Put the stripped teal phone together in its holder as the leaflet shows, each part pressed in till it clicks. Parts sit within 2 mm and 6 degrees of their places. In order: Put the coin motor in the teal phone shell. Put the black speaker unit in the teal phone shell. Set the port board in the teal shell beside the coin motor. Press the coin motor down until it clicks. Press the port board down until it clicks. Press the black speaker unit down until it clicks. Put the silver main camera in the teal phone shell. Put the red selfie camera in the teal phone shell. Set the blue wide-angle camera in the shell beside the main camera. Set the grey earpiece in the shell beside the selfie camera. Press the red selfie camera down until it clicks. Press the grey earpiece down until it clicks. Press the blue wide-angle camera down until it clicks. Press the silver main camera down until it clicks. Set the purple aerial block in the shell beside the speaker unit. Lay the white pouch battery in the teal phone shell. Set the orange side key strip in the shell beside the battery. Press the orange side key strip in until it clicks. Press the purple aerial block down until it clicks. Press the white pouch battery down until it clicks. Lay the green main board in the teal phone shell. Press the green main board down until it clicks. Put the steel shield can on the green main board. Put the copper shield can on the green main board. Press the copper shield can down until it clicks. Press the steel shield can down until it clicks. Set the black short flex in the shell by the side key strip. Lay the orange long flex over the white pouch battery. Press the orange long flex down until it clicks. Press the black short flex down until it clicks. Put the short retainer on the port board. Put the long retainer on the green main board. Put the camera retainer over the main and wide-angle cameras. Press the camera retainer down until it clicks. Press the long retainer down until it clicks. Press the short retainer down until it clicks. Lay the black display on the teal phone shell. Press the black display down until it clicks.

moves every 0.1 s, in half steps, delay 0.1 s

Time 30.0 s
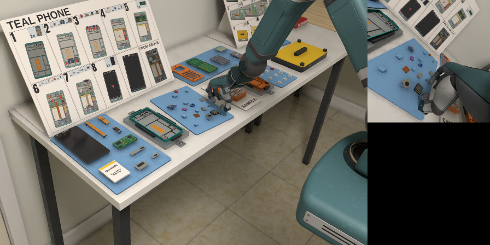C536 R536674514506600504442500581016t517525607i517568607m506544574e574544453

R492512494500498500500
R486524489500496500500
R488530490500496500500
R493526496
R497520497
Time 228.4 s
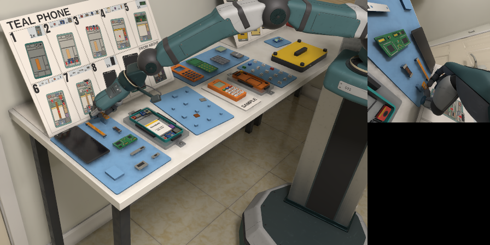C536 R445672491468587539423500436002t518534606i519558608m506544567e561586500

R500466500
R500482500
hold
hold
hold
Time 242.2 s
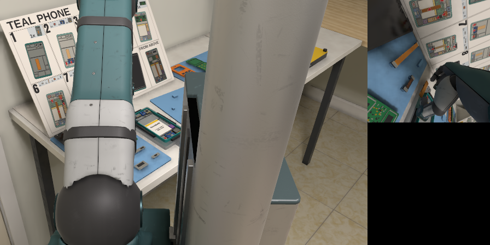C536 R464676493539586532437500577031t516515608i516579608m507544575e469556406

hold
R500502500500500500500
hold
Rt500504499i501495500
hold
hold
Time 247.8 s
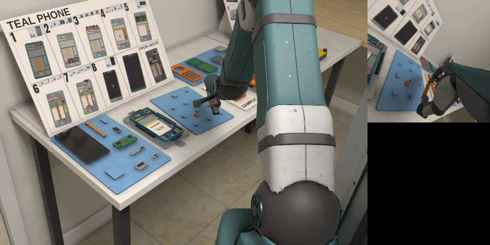C536 R528660496506594532483469593024t517520607i517573608m507544565e537546403

R501500498507522532500
R503500497507520532500
R503502497507520532500
R503502497507520532500
R501502496507518532500
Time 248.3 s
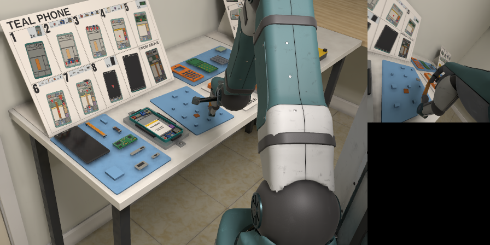C536 R528660496486591540511462592024t517520607i517573608m507544565e538547404

R500502497507518532500
R500502497506518533500
R503502497508518535500
R501502496509516533500
R501504496509516533500
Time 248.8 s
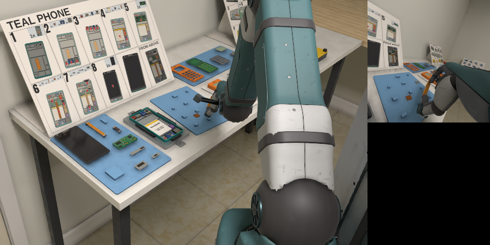C536 R527660495468581549537463585024t517520607i517573608m507544565e538550407

R501504496508516535500
R503502497508514535500
R501502496508514535500
R500504497508514535500
R500504497508512535500t499503499
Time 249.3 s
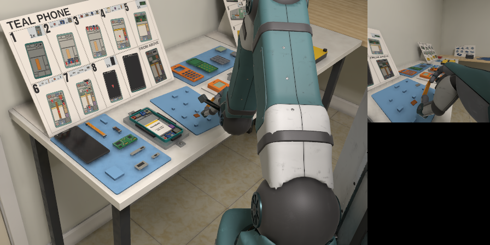C536 R527660495454567558556471578024t517520607i517573608m507544565e539554409

R500504497509512536500
R501504496508512538500
R501508496508510538500
R500510497509510536500
R500524497508508535500
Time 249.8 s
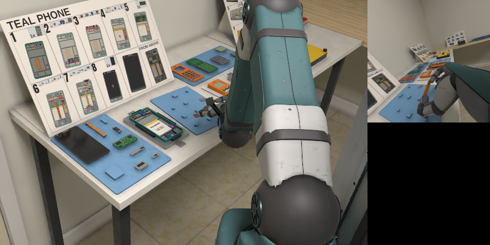C536 R526661494441543569572488569024t516520607i517573608m507544565e538559413

R500536497506508533500
R498548499505506522500
R500552500504502511500
R500546500
R501532498
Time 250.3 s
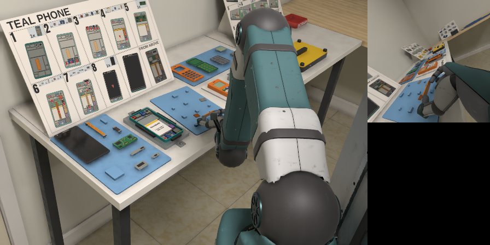C536 R526671494437527573576500565024t516520607i517573608m507544565e538572419

R501516498
R501506498
hold
R500500500
hold
R499504502
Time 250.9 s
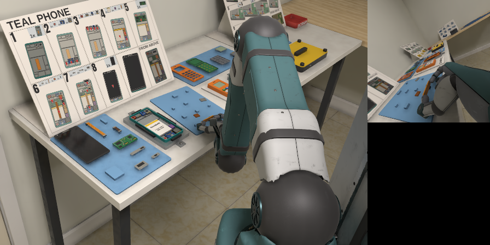C536 R526674494437527573576500565024t516520607i517573608m507544565e538576420

R497510503
R497512503
R497510503
R497508500
R497508500
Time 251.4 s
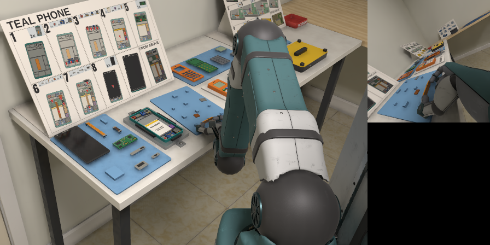C536 R525676495437527573576500565024t516520607i517573608m507544565e538578421

hold
Ri500496499
R500500500t500501500i500499500
R501500498t500499500i500501500
R503498497t498497500i500503500
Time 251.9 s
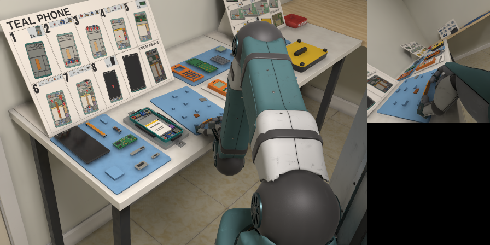C536 R525677495437527573576500565024t516520607i517573608m507544564e537579421

R505496494t499494501i500506500
R508492491t499493504i498508505m500499504
R509486489499502502500t500495504m500500506
R506476492m500500506
R505464494t500499502m500500506
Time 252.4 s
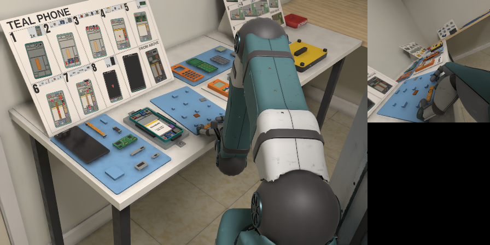C536 R527675493438527573576500565035t515512610i515582613m507543569e538577421

R503458497
R501456498
R500470500
hold
hold
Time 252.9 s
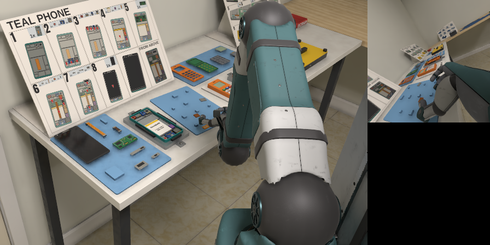C536 R527666492438527574577500564036t515512612i515582613m507543574e539568417

hold
B504500498
B514500492
B529500483
B544499474
B555498467
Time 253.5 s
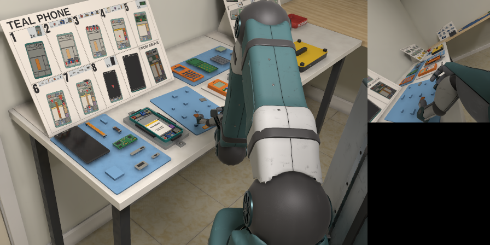C536 R526666492439527574577501563036t515512612i515582613m507543574e535568417

R500500500 B561498464
B562498465
B558498468
B549499472
R504500501500500500500 B537499480
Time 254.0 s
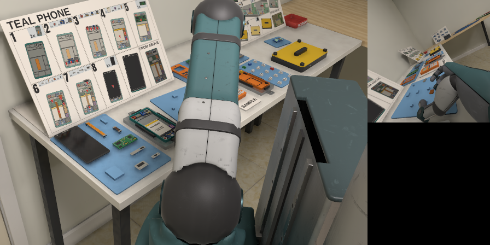C536 R513666495449527581585500553036t515512612i515582613m507543574e515568419

B522499488
R500500500
hold
hold
hold
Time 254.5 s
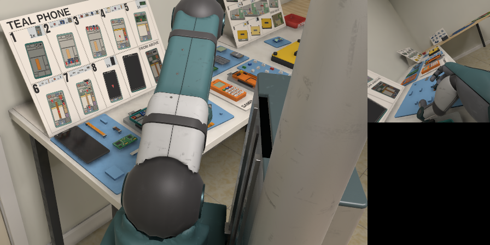C536 R510666496452527583587500550036t515512612i515582613m507543574e507568421

R510500498489500488500t501503496i501497495
R521500494478498479500t501503500i501497500
R526498490472496474500t501503496i501498496
R525500489470494473500t500501500i500498500
R528500492470494473500t500501497i500499497
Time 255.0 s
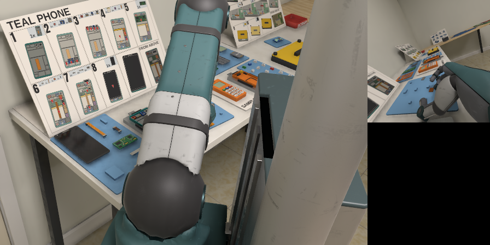C536 R513667495455542579586496551032t516515610i516579611m507543574e509563418

R529500493472492474500
R528500492471490476500
R526500493471490476500
R529500493469488477500
R528500492469486477500
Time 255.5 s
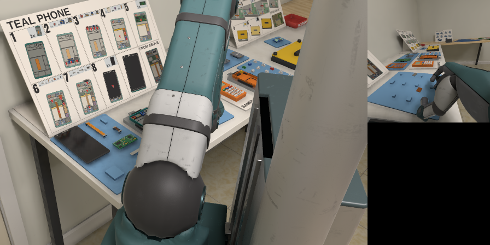C536 R520668492462570561580492559030t516516607i516578608m507543574e511553412

R526500493470486480500
R528502494470484480500
R528506494468484482500
R526508493470482483500
R522518495479486488500
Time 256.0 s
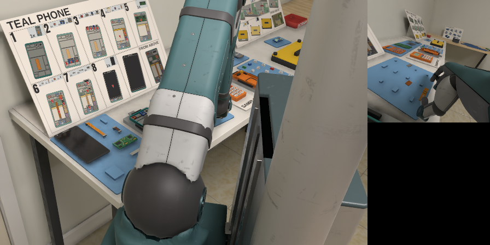C536 R526669490470587538572495570030t516516607i516578608m507543574e513549408

R515526497486490491500
R508522499
R503508500
hold
hold
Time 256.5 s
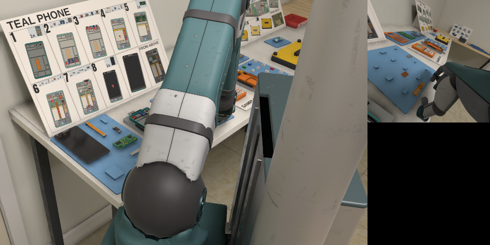C536 R530674489474594522565500576030t516516607i516578608m507543574e515551409

R494506511498498499500
R488514518498496499500
R486520520498496499500
R489520517500496500500
R494518511
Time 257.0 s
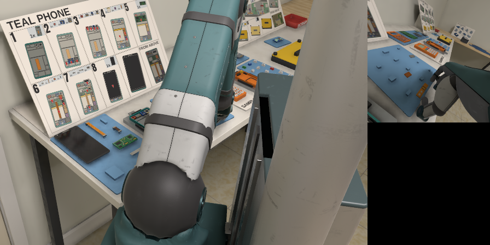C536 R528677491474594521563500578030t516516607i516578608m507543574e514553411

R496516505
R500514500
R500508500
R500508500
Rt500503499i501496499
